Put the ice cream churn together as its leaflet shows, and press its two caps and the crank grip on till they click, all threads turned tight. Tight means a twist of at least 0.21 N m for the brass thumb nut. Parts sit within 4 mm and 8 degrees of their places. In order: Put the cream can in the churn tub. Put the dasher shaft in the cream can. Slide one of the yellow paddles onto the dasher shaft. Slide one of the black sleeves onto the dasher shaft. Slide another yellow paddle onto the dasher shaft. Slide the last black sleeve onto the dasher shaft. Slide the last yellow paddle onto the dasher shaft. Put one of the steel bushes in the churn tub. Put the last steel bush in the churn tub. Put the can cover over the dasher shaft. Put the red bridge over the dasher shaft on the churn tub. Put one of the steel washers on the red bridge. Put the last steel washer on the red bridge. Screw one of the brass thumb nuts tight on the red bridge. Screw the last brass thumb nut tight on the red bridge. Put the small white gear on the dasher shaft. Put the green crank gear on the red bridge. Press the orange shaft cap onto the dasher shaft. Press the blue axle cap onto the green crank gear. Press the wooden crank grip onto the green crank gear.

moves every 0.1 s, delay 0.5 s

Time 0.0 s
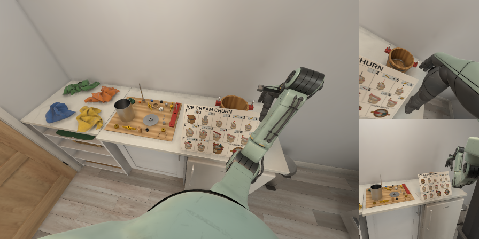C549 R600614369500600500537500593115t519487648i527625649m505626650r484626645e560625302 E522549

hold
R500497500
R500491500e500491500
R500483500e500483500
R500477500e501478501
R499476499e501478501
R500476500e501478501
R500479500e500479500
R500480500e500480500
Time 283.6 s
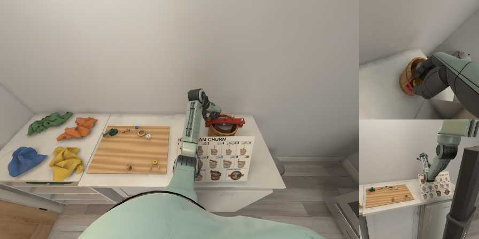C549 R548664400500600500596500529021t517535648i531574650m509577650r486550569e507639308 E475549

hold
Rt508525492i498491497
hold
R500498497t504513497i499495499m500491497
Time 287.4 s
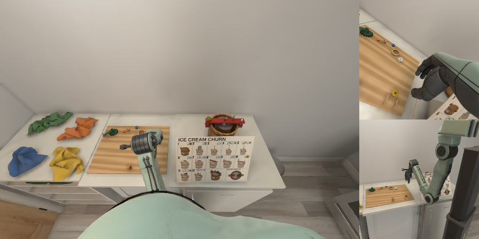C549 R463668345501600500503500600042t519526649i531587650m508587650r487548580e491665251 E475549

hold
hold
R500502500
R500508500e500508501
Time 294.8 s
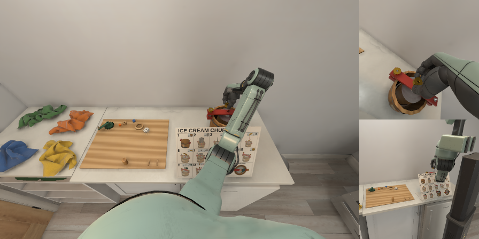C549 R574627394497600499496501600022t520535648i531576650m508576650r486552568e545621309 E475549

R517516503501501498500
R504515502
R498510501
hold
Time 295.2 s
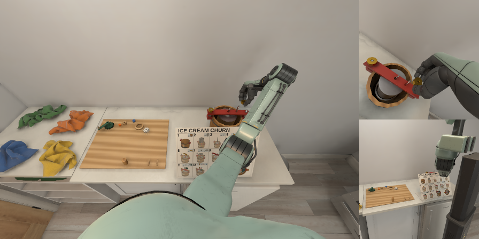C549 R597626398498600498499502600022t519535648i531576650m508576650r486552568e555607311 E475549

hold
hold
hold
hold
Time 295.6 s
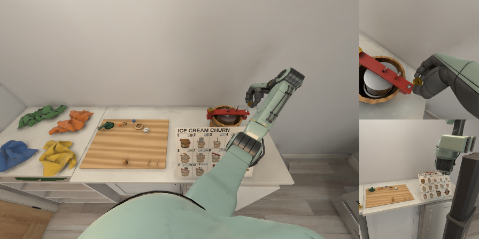C549 R604633399499600498500501600022t519535648i531576650m508576650r486552568e556608310 E475549

hold
hold
R499505499
R499511499500500499500
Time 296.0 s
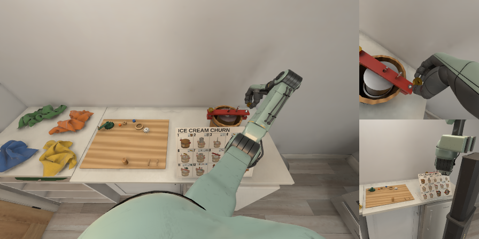C549 R604633399500600499500501600022t519535648i531576650m508576650r486552568e556608310 E475549

R498514499501500498500
R498512499
R499511499
R500509499
R500509499
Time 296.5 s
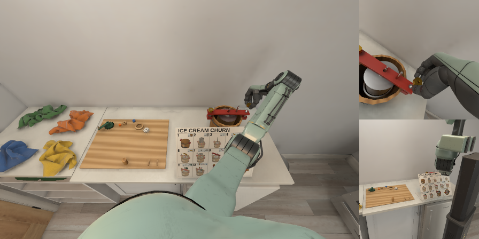C549 R603635399500600499500501600022t519535648i531576650m508576650r486552568e556610309 E475549

R500508500
hold
R499500500
hold
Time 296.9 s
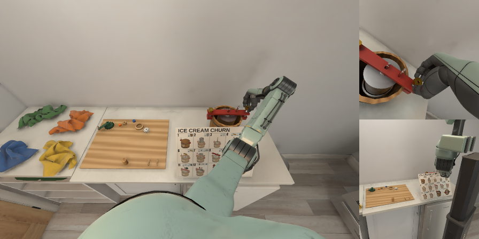C549 R603641399502600500500500600022t519535648i531576650m508576650r486552568e554613308 E475549

R499500500
R499500500500501500500
R499500500500507500500
R499500500500514500500
R499500500500521499500
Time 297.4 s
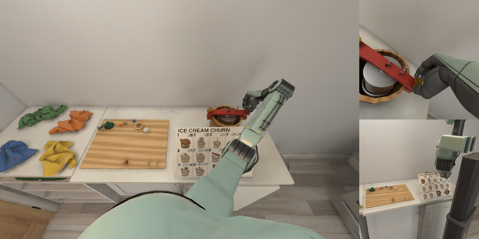C549 R603643399502600500500500600022t519535648i531576650m508576650r486552568e554614308 E475549

R499500500500525499500
R499500500500526500500
R499500501500523500500
R499500500499514500500t504518495m500490496
hold
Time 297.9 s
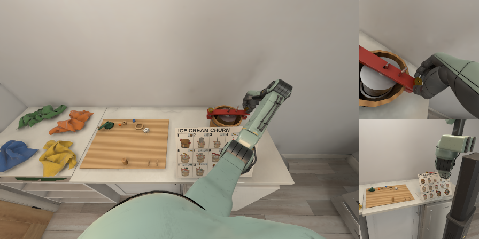C549 R603643399501600500515500599022t518535648i531576650m508576650r486552568e550618307 E475549

hold
hold
R500500500t502514496i499493498m500493497
R500500501t501505499i499498499m500497499
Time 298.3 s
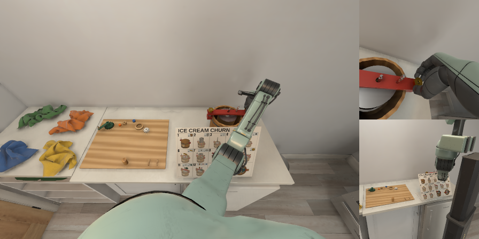C549 R603643399501600499548500588022t517535648i531576650m508576650r486552568e545622308 E475549

R501500502501500500500t500499500i500501500m500501500
R502501504
R504501505501500501500i500501500m500502500
R504501506t500502499i500502500
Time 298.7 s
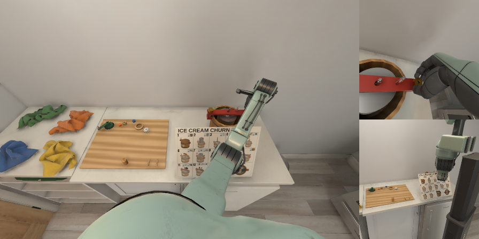C549 R603643399501600499549501587022t518535648i531576650m508576650r486552568e545621309 E475549

R499502511t501502499i500504500m500503500
R495502518t501500499i500507500m500507500r500498503
R498501522t503502499i500507500m500507500r500497507
R504502521t503505499r500497508
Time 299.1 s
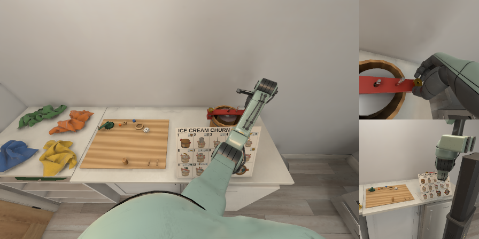C548 R604643401501600500549500587029t518529649i531577650m508577650r486552568e546620309 E475549

R512501516t501508499r500499507
R519500508t499508499r500500505
R521499499r500500503
R520499491t495504500
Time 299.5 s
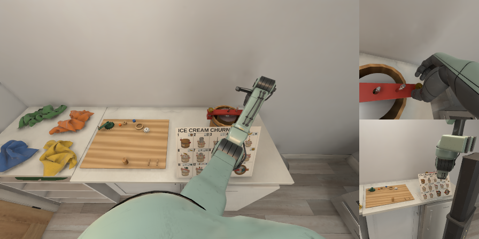C548 R603643407500600499549501587045t519520649i531584650m508584650r487550571e546616313 E475549

R514500484t494499500m501500500
R507501479500500500500t493495501
R497502479t495491501
R488502483t497489502
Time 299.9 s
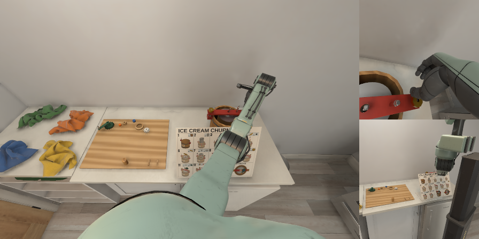C549 R608643410500600499550500587036t525531648i531586650m508586650r487549579e549609315 E475549

R482501491t500488502
R479501499t503491502
R481501508t505494501
R485501515t507499500
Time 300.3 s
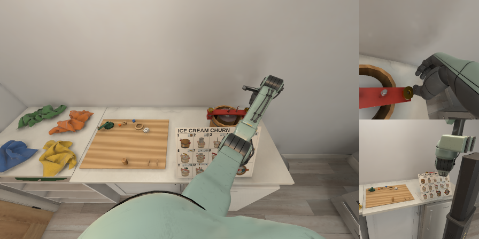C549 R611643404500600500550500587032t517535647i531586650m509586650r487549579e550613311 E475549

R494500519t506503500
R504500519t504505500
R513500514t502506500
R518499507t500506499
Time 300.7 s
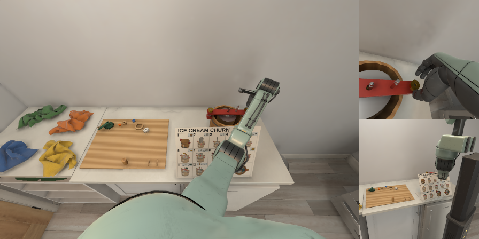C549 R604643403500600500550500587047t515520649i531586650m509586650r487549579e546619310 E475549

R520499498t497506499
R519500490t494504499
R514501483t491500500
R508502478t490495500
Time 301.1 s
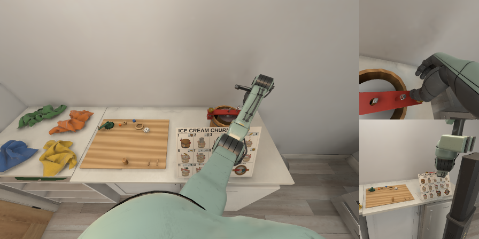C549 R605644410500600499550501587045t524521650i531586650m509586650r487549579e547612314 E475549

R498502478t492491501
R487502483t496489502
R480502491t499490502
R479501500t501494501
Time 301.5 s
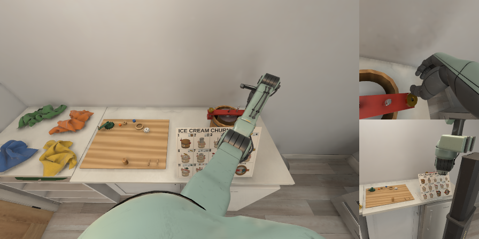C549 R611643408500600500550500587031t524535647i531586650m509586650r487549579e551609313 E475549

R482501509t504497500
R488500514t505500500
R495500518t506504500
R502500519t506507500
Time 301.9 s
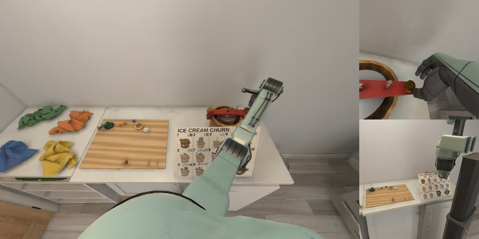C549 R608643401500600500550500587042t513525649i531586650m509586650r487549579e548618310 E475549

R511500516t504510499
R518500510t501512499
R521499500t498510499
R520499490t495507499
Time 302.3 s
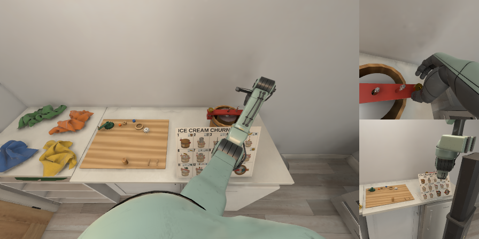C548 R603644406500600499550501587050t518516649i531586650m509586650r487549579e546617313 E475549

R514500483t493502500
R507501479t493497500
R497502479t494492501
R488502483t496489502
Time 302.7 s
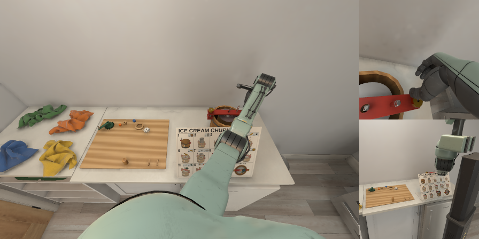C549 R608644410500600499550501587038t526529648i531586650m509586650r487549579e549609315 E475549

R481502491t500488502
R479502499t502490502
R481501508t505493501
R485501515t507498501
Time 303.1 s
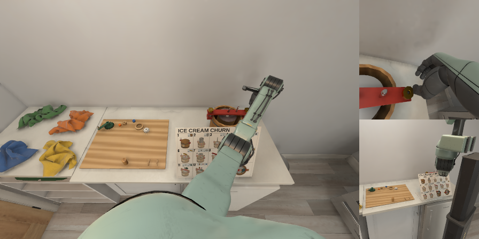C549 R611643404500600500550500587031t517536647i531586650m509586650r487549579e550614311 E475549

R493500519t508502500
R503500520t506506500
R512500515t503508499
R517500507t500507499
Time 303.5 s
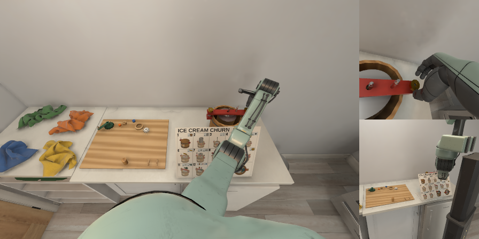C548 R605644403500600500550500587046t514520649i531586650m509586650r487549579e546619310 E475549

R520499498t498507499
R519499490t495504499
R514500483t492500500
R508502479t491496501
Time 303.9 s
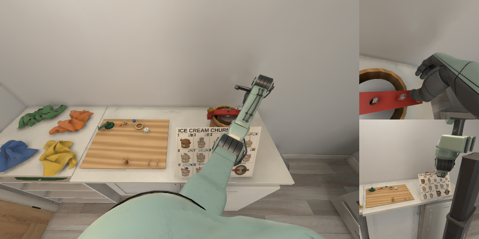C549 R605644410500600499550501587045t524521649i531586650m509586650r487549579e547612314 E475549

R498503478t492491502
R487503482t495488502
R481502491t499488501
R479501497t501491501
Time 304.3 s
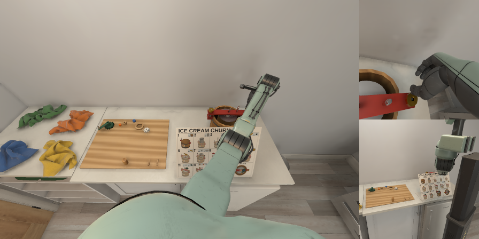C549 R611643408500600500550500587031t525536647i531586650m509586650r487549579e551609313 E475549

R483500496t504494501
R488499492t506498501
R495498492t504503500
Rt502505500
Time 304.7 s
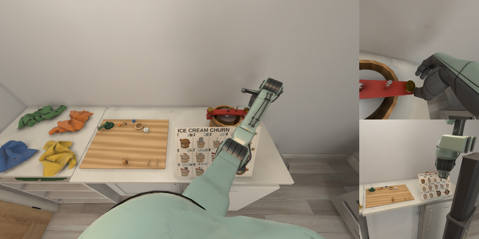C549 R608644402500600500550500587040t514527648i531586650m509586650r487549579e548618310 E475549

Rt501505499
hold
hold
R502501504
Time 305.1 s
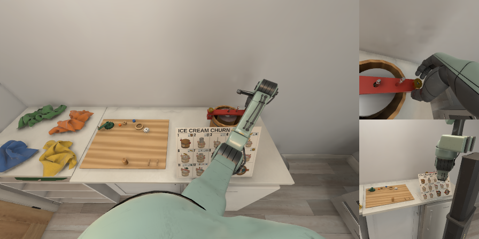C549 R603643399501600500550500587045t519521649i531586650m509586650r487549579e546622308 E475549

R504502509
R499501514
R494501516
R495500519
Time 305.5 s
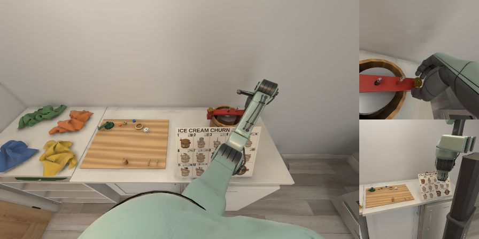C549 R603643399500600500550500587040t520527648i531586650m509586650r487549579e546622308 E475549

R501501520t502508500
R510500517t500509500
R516500510t499509500
R520499502t497507499
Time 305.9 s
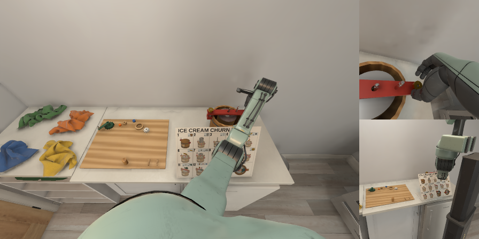C548 R603644404500600499550501587046t518521649i531586650m509586650r487549579e546618311 E475549

R519500494
R515500487t495500499
R509501483t495497500
R502501480t496494501
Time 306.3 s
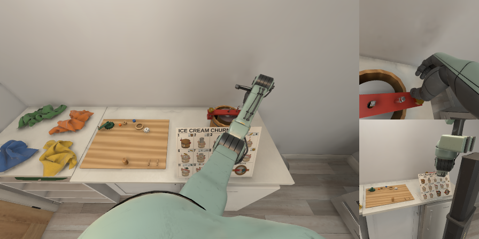C549 R606644411500600499550501587039t523527649i531586650m509586650r487549579e548610315 E475549

R494502481t497491501
R486502487t499489502
R481502493t501490502
R479501501t503492501
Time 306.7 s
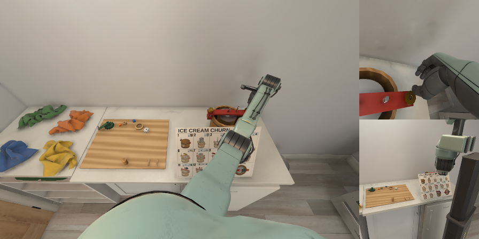C549 R612644407500600500550500587031t520535647i531586650m509586650r487549579e551610313 E475549

R481501509t506496501
R487500515t507499500
R493500518t508504500
R494500518t504507499
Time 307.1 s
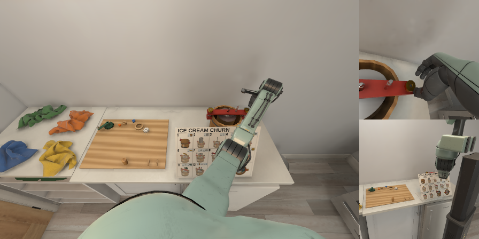C549 R608644401500600500550500587040t514526649i531586650m509586650r487549579e548618309 E475549

R495500510501499500500t502509499
R501499485501493500500t499504500
R506498464500486500500t498502500
R507497470500482500500
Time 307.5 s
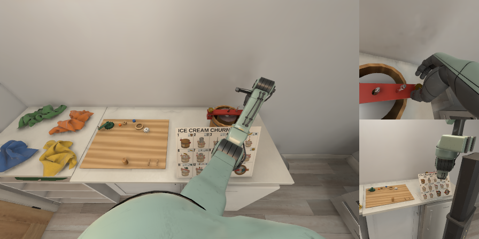C549 R603644406500600500550500587048t520518649i531586650m509586650r487549579e546617312 E475549

R505499487500481501500t496500500
R501501498500482501500t499500500
R500501501500482500500
R499500501500482500500
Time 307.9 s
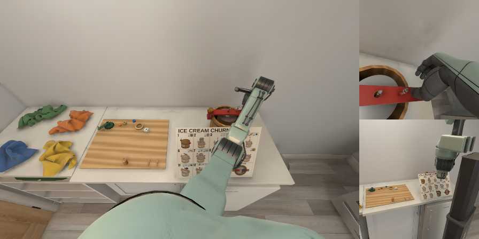C549 R603644402501600500540500592040t523527649i531586650m509586650r487549579e547620309 E475549

R500499499500482501500
R500498498500482501500
R500499499500483500500
R500500501500483500500
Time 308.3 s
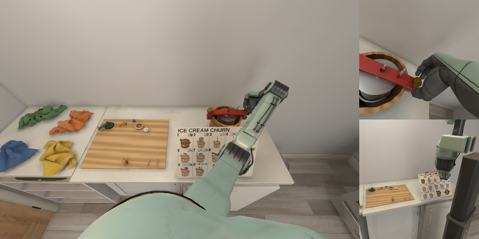C549 R603644399501600500513500599040t519527649i531586650m509586650r487549579e552617307 E475549

R500500501500482500500
R501499500500482500500
R500499499500484501500
R500499499500490501500
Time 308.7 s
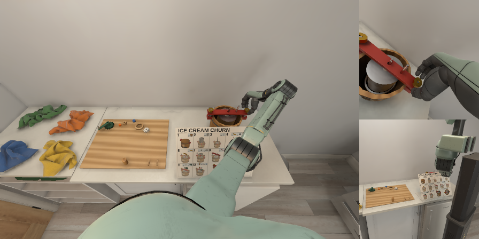C549 R603644399500600500486500599040t519527649i531586650m509586650r487549579e557609309 E475549

R500500500500497500500
hold
hold
Rt500502500i500499500m500498500
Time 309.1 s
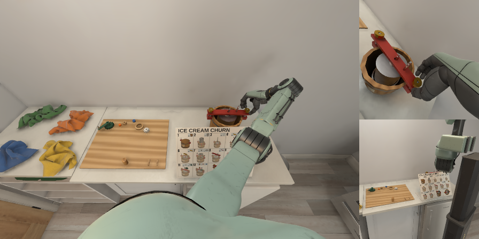C549 R604644399500600500460500592040t519527649i531586650m509586650r487549579e562596311 E475549

R500501499t500505500i500496500m500495500
Rm500495500
Rt500504500i500496500m500495500
Rt500504500i500496500m500495500
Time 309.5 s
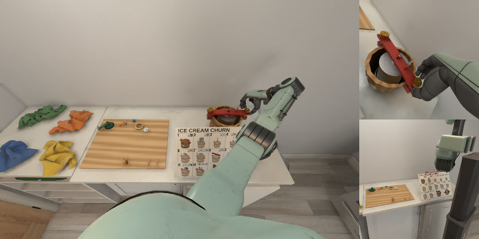C549 R604644399500600500457500590040t519527649i531586650m509586650r487549579e563594312 E475549

Rt500504500i500496500m500495500
Rt500499500i500496500m500494500
Rt500499500i500496501m500500499
Rt500507498i500499499m499497498
